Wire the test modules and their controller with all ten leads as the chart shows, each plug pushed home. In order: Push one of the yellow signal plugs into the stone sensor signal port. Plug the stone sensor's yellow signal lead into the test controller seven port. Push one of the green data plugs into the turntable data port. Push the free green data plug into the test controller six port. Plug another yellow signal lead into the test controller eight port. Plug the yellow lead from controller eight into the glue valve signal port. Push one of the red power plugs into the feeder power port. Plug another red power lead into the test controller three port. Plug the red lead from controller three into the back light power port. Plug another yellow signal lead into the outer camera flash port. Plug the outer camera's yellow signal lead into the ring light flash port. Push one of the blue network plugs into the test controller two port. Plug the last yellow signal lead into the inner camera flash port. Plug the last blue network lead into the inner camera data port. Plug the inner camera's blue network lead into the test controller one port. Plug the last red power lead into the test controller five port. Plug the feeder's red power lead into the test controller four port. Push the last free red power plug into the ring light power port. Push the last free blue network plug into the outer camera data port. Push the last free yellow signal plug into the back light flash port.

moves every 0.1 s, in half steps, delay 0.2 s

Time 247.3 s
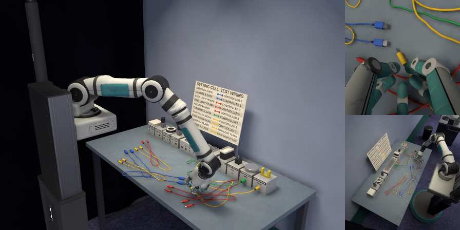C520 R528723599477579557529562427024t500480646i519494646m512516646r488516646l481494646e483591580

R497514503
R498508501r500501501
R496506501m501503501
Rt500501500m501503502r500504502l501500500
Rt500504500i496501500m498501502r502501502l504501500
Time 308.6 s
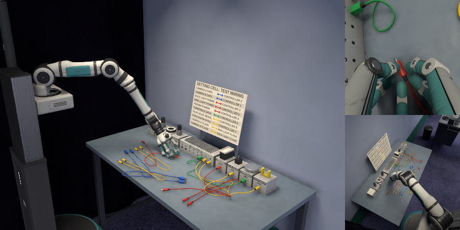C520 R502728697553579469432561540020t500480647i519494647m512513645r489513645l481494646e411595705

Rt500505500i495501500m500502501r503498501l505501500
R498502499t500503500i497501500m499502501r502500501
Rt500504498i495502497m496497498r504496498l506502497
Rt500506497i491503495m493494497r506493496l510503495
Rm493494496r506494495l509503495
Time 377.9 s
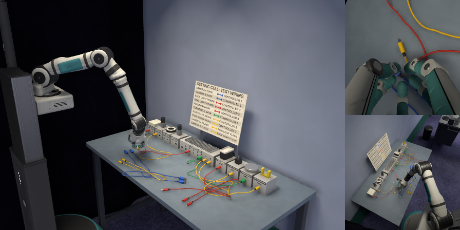C520 R446715707487579560517562423021t500481647i517494646m511515647r489515646l482494647e408575676

hold
R493518525499510498500t500499500i502500500m501501500r499501500l498500500
R490540551499518498500
R487550562500522500500l499500500
R489548555500522500500
R492538536500514500500
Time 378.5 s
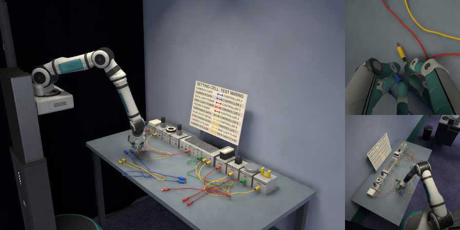C520 R445719712491579561512561422023t500481647i518494646m511516647r489516646l481494646e409577679

R496526516
R497516503r498505502
R494510502r496508504
R494508502r495511505
R494508500t500503499i499500500m499500500r497508504l501500500
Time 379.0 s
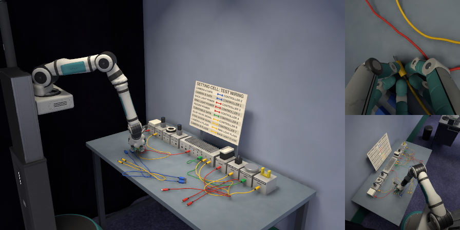C520 R445727720497579561504561421017t500480647i519494646m511515646r492508643l481494646e411582684

R494508500t500506499i495501500m498497500r500503503l505501500
Ri492502500
Rt500505500i495501500m498498501r501502503l505502500
Rt500504501i495502500m497498501r498506503l505502500
Ri496501500m500502501l505502500
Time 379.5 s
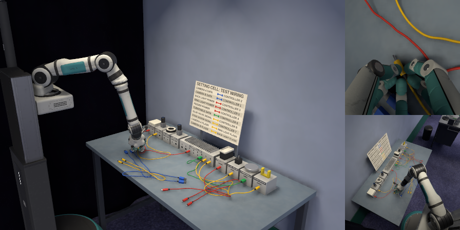C520 R445728720497580560504561421010t500485646i516495647m510512646r493507644l484495647e411583684

Rt500503498i495502497m497498498r502500500l506502497
R494504500t500507496i489504494m493493495r506495497l511504494
Rt500510494i485505491m490489492r508491494l515505490
Rr508491494
Rm490490493
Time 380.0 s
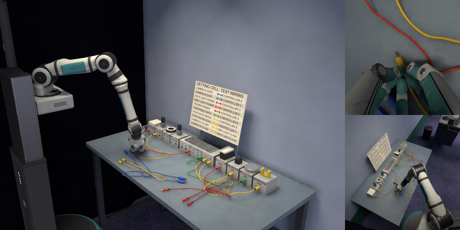C520 R444728720497579561504561421005t500490646i511497646m509509646r494506644l488495647e411583684

R496502501
R496502501
hold
R496500501
R496496501
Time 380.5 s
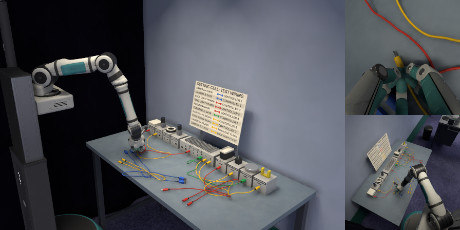C520 R444729720497579561504561421002t500491646i510496646m508508646r495504645l489495646e411583683

R496492501
R496484501
R496474499
R498462499t500498501i500501500m499501500r500503501l500501500
R499450498t500502499i495502497m495497497r503498498l505503497
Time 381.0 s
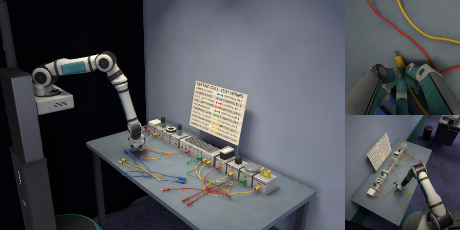C520 R444727720497579561504561421002t500491645i510497646m508508646r495505645l489495646e411582684

R498438501t500506497i490504494m492492494r506494495l511505494
R498436501t500509494i486504491m490489491r508490492l515506491
R498458501t500508495l514505491
Ri487504492m491489492
Rr508491493
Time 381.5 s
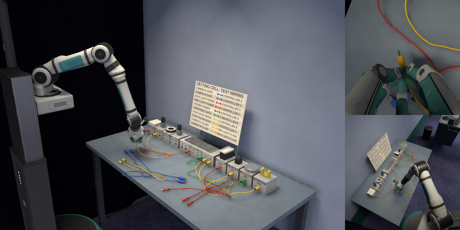C520 R444713720497579561504561421003t500491645i509497646m508509646r495506645l489496646e407570684

hold
R498498499
hold
R502492501502508499500
R509484503504520499500
R526480509506532498500
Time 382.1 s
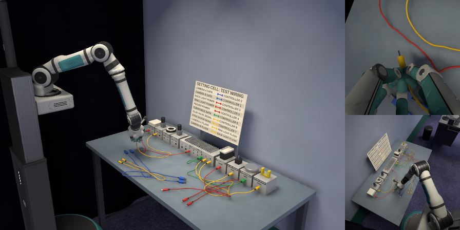C520 R444712720497579561504561421002t500491645i509497646m508509646r495505645l489496646e407569684

R546482513510544499500
R558490520512550498500
R564498525511552497500
R567510528509554495500
R572520531508554493500
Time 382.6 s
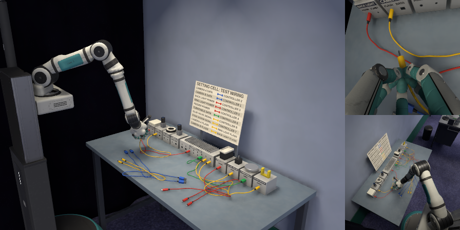C520 R454709723517575564480567428002t500491645i509497646m508508646r495505645l489496646e406567684

R570536533508550493500
R567548534507544494500
R551550531505532494500
R534540523503518495500
R516524512501510496500
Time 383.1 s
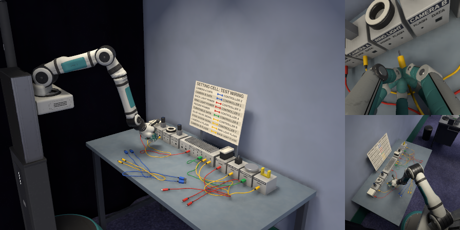C520 R474716731548569555454573449002t500491645i509497646m508508646r495506645l489496646e409577694

R503508503499504498500
R498500501
hold
hold
hold
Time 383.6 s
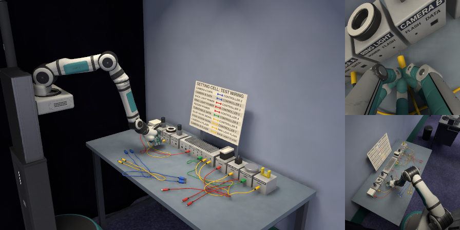C520 R479722734554567551451574454002t500491645i509497646m508508646r495506645l489496646e411584698

hold
hold
hold
hold
hold
R501498504498494501500
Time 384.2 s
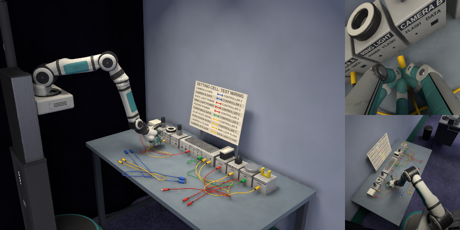C520 R479722734554567551452574454002t500491645i509497646m508508646r495506645l489496646e411584698

R507498508497488503500
R509498510497486503500
R509498508497486503500
R506498507l513505492
R506498507
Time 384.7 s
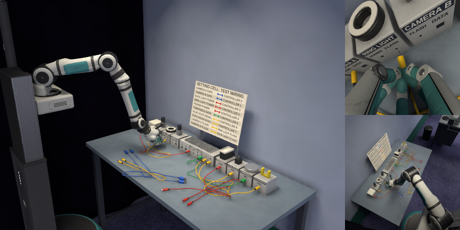C520 R480722736549569554454573449002t500491645i509497646m508508646r495506645l489496646e411585698

R506498507
R506498507
hold
hold
hold
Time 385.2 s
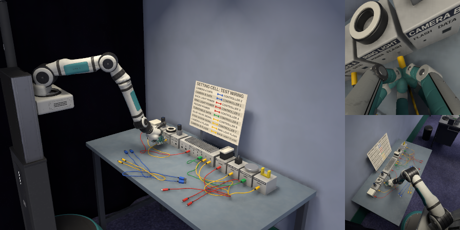C520 R482722738546570555455572447002t500491645i509497646m508509646r495506645l489496646e411586698

hold
R502496501501500498500
R502496501510500491500t500507497i489503493m491490493r507492494l512505493
R502498501518500484500t500505498i491503495m493492495r505494496l510504495
R502498499521500481500t500506497i490503494m492491494r506493494l511504493
R502498499523500480500t500498501i500499501m498499500r499502501l501501500
R502500499523500480500r499503501
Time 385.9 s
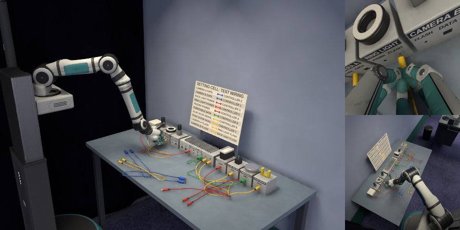C520 R482722738550564559459577451003t500491646i509498646m508509646r495506646l489496647e412588697

R502500499521500481500
R503500503515500487500m497497499
R506498507t500501500
R509496508m496496498
R509498510
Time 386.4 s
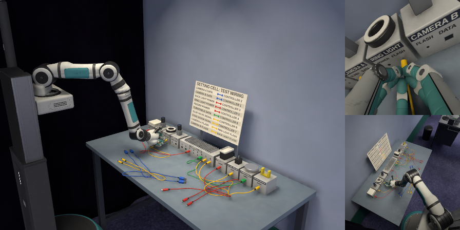C520 R483722738558544568471590466007t500489647i511496648m508511648r493508647l487496648e413598693

R510496512m496494497r503501500
R513496515
R516496518m497492496r504501500
R518494520r505501500
R518494520m497490496r506502500
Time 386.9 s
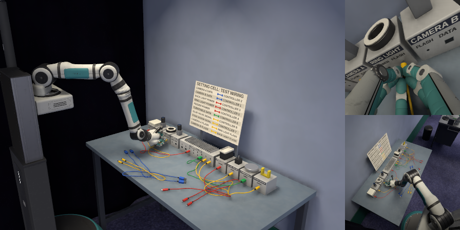C520 R484722738558545568471590466008t500489647i511497648m506512648r491508647l487495648e413598694

hold
R513496515m497488495r506501499
R507498510m497487494r507501499
R502500508m497486494
Rm496486493
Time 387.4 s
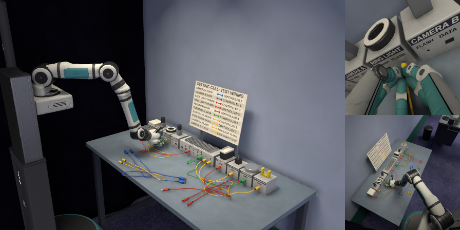C520 R484722739558545568470589466009t500489647i511497648m506513648r492508647l487495648e413598694

Rm496486493r507503498
Rm495486493
R498498501500500500500m495485492r507504499
hold
Rm493486492r505505501
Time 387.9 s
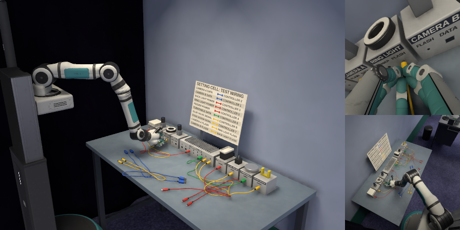C520 R484722739558545568471589466006t500489647i511497648m508511648r494506646l487495648e413598694

hold
Rm492488492r505506501
R501498504r505507501
R504498507501498498500m491488491r504507501
R505498509r504508501
R505498509501500498500m491488491
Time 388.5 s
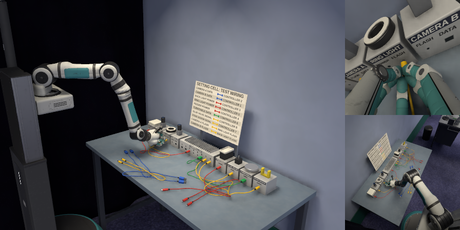C520 R483722738558545568470589466004t500489647i512495648m508508647r495506646l487495648e413598694

R505498509501500498500m491488491r505508502
Rm491488491
Rm490488491r505508502
Rm493493494r503506501
R506502507m501504502r503504501
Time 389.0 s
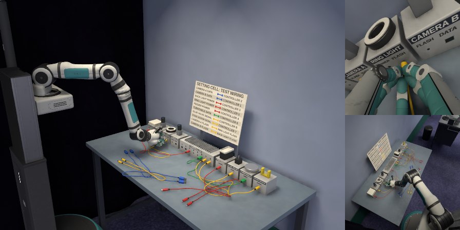C520 R484722739558544568472590467004t500489647i512495648m506506646r494508646l487496648e413598694

R509502508m503507504r502503501
R511500509m503508505
R514500512r502502501
R517502514m503507504r502501501
R519500515
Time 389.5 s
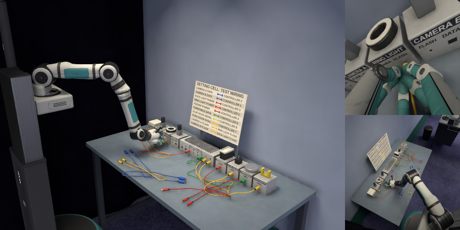C520 R484721739558544569472590467001t500489647i514495649m503501642r495511646l488496648e413598694

R522500518m503506504r501500502
R525500520r501499502
Rm503506504r500499502
R524498518r500498501
R519500513
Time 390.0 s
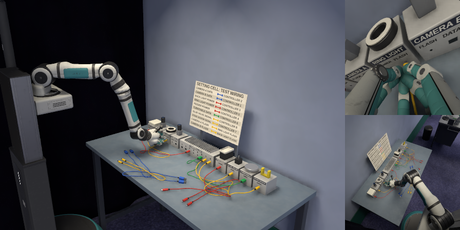C520 R484721740557545568471589466002t500489647i514495649m503502643r495511647l488497648e413598694

R511502507r499497501
R506504505
R503502503r499497501
Rm503506503r500497500
Rr501497498
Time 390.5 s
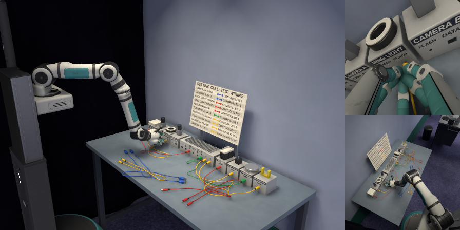C520 R484722739558545569471590466002t500489647i514495649m504502643r494510647l488497648e413598694

Rm504505503
Rm505506504
R498500499498500501500m505507505r502498498
R493500496490500507500
R486500489482500516500m506508505
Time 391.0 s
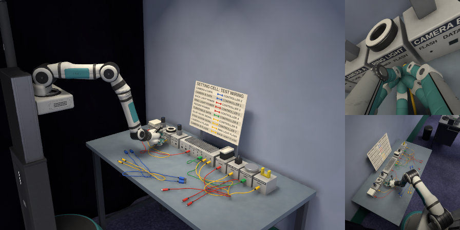C520 R484722740558544569472590467003t500489647i513495648m504504644r492510648l488496648e413599694

R484498488479500519500m504506504
R482498489479500519500m502504502
R483498491479500519500
R484498490480500516500m500501500
R489496493486500510500m498501500
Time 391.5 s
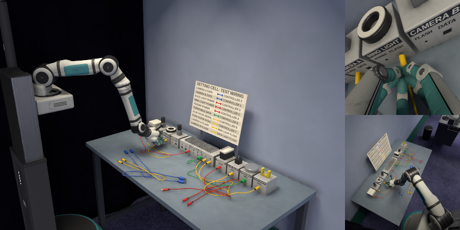C520 R481722737551562560460579453007t500489647i513495648m508509647r493510648l488496648e412590696

Rm498500500
Rm498499500r501499499
hold
hold
Rm499499499
hold
R498498501m499498498
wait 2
R498498501
Rm499499500
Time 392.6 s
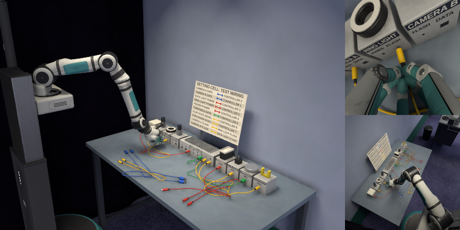C520 R479722736546570555455572447006t500489647i512496648m507509647r493510647l488496648e411585697

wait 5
Rm498498499
hold
hold
Rm498498498
hold
hold
hold
Rr501498499
Rr502498499
Rr502497499
hold
hold
Rr502497498
hold
hold
hold
hold
Rr502497498
hold
Rr501499499
Rr501500500
hold
hold
Rm499498500
Rm499499500r501499499
hold
Rr501499499
hold
hold
Rm498498499
hold
hold
Rm498498498
hold
hold
hold
hold
Rr501498499
hold
R500498500
R501498502t500500499i498501499m499499499
Rt500496500i502500499m501503499r499501499l498499499
Rt500493500i505499499m504507499r497505499l495498499
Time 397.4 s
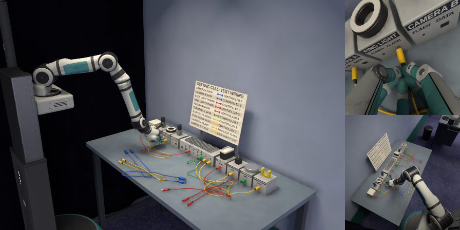C520 R479722736546570555455572447005t500489647i512496648m506508646r493509647l488496648e411585697

Rt500490500i508498499m507510499r495508499l492497499
Rt500491500i509497499m507509501r494508500l491497500
hold
hold
hold
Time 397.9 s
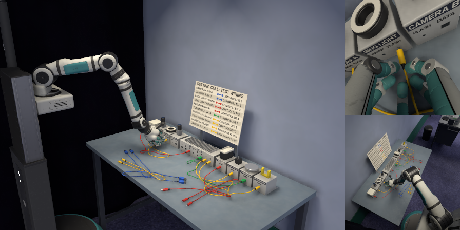C520 R480722736546569555455572447026t500478647i520494646m513517646r488517646l480493647e411585697

hold
R498492501
R498484499
R493476496
R489472491
R489476493508506493500
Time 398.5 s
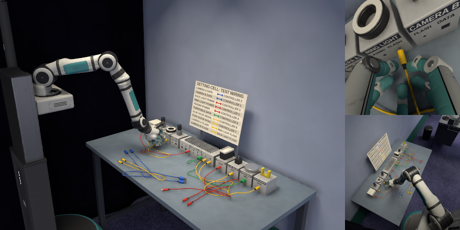C520 R479721736546569555455572447030t500477647i523493646m514519646r486519647l477493647e411584697

R495486497516512485500
R500496500521518479500
R507498502524522476500
R505502503521520479500
R505502503514514483500
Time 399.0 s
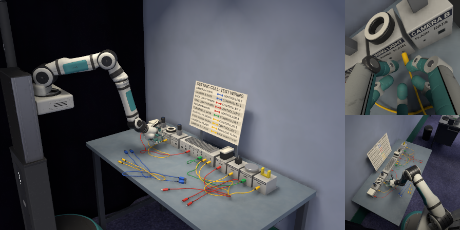C520 R479716735557559557458580458030t500477647i523493646m514519646r486519647l477493647e411583696

R503500503507508489500
hold
hold
hold
R504516507
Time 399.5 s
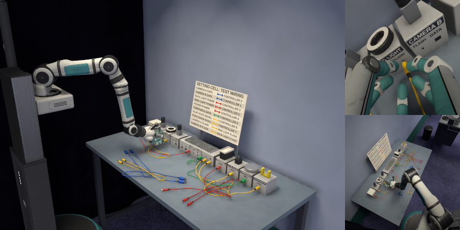C520 R480717736569545556465589471030t500477647i523493646m514519646r486519647l477493647e412589698

R512532513
R512536513
R506526507
R501514502
R498508499
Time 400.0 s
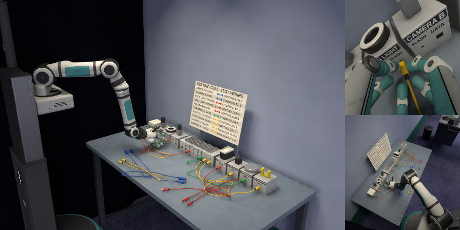C520 R483722738569545556465589471030t500477647i523493646m514519646r486519647l477493647e412595699

hold
hold
Rt500503500i499500501m499500501r501500501l502501500
Rt500506500i496501501m497497501r503497501l506502500
Rt500509500i492503500m495494500r505494500l509503500
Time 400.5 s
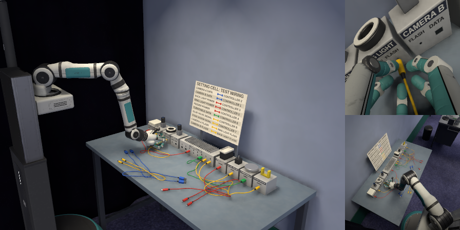C520 R483725738569545556465589471030t500477647i523493646m514518646r486518646l477493647e412598700

Rt500506500i490504500m494492500r507491500l510503500
Rt500506499i494502499m496495499r504495499l506502499
Rt500505499i494502499m496495499r504495499l505502499
Rt500503498i495501497m497497497r503496497l505502497
Rt500506497i491503495m495493495r506492495l509503495
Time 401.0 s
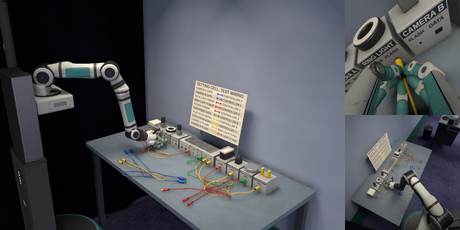C520 R483725738569545556465589471011t500487647i514496647m508511647r492511647l487496647e412598700

Rt500509495i488504493m493490493r507490493l512504493
R499496498r507490493
hold
R502496501l510502494
R506498505
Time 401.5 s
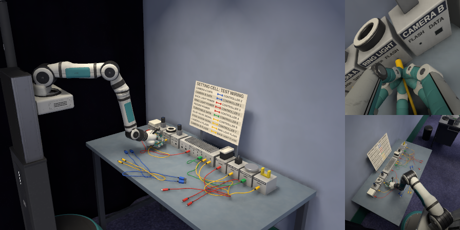C520 R483724738570545556465589471003t500491645i509497645m507508645r494508646l492498645e412598700

R509498508i490503494m493491494r507490493l510503494
R509498510t500506497m493491493
R511496509
R514496511
R517496514
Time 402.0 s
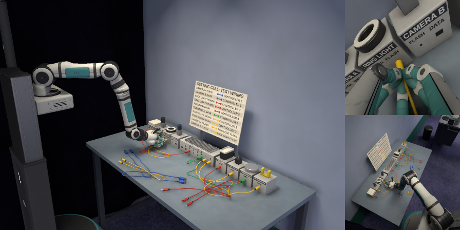C520 R484724739570545556465589472003t500492644i509498645m507509645r494508646l492498645e412598700

R517496516
R517496514
R517494514
R517494516
R517496514
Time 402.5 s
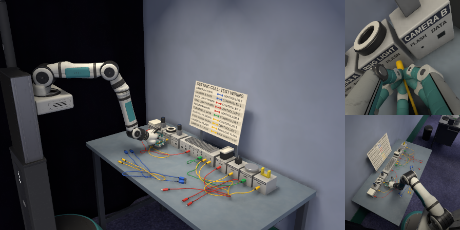C520 R485724740569546556464589472003t500493643i509499645m507510645r494509646l492499645e412598701

R511498507
R503500503
R500500500
R498502499
R498500499
hold
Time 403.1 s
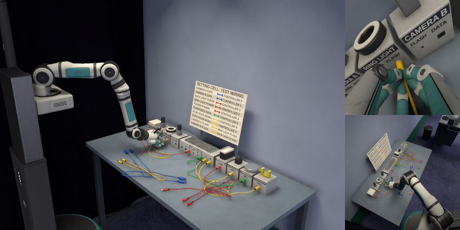C520 R485724740569545556465589471004t500493644i509499645m507510645r494509646l492499645e412598700

hold
R498500499
Rt500505497
Rt500500499i496500497m496495496r504494495l505501496
Rt500491501i506497500m502504500r497504499l494497500
Rt500486502i513495501m507510501r493510500l487495501
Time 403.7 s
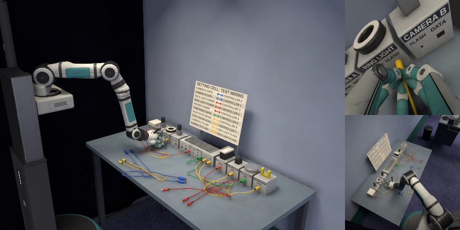C520 R484724739570545556465589472003t500492644i509498645m507509645r494508646l492498645e412598700

Rt500485503i514496503m507511502r492511502l486495503
Ri509497502l490497502
Rt500497501m502503501r497504501
Rr499501500
Rt500501500
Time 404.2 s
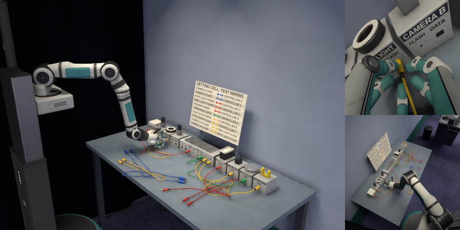C520 R484724739569545556465589471030t500476647i522493646m513519647r486518647l479493647e412598700

R496494499
R495488497
R492478494
R489472491
R484468488
R481468485
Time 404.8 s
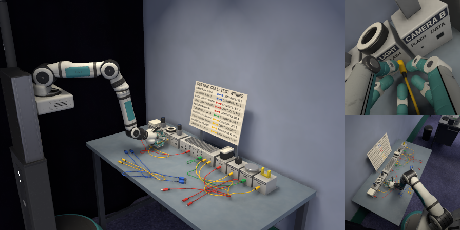C520 R483721738569545556465589471030t500477647i522493646m514519647r486519646l478493647e412596700

R484480490
R493492496
hold
hold
R491484490499488502500t500504500i497501500m498497500r502498500l503501500
